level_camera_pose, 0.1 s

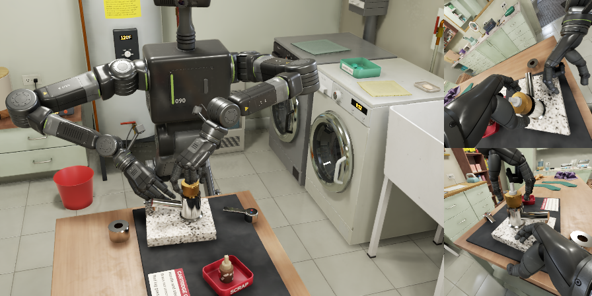R -167 792 1206, 64 74 20, 35 -4 -94, 58, tips 15 10 124, 24 83 125, 6 84 125, -10 40 66, -21 39 60. L -87 702 1110, 1 100 0, 80 0 60, 62, tips 15 -8 125, 24 -85 125, 6 -85 125, -10 -40 66, -22 -40 59. Base. Camera 850, 0 47 88, 100 0 0
R458698552564574520535496406058t500500500i500500500m500500500r500500500l500500500 L478675527501600500580500560062t500500500i500500500m500500500r500500500l500500500 B500500500

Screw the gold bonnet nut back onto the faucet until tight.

R458701552563575523534500406063m493508502l501500499 L478676527499600500556500583062i500501500
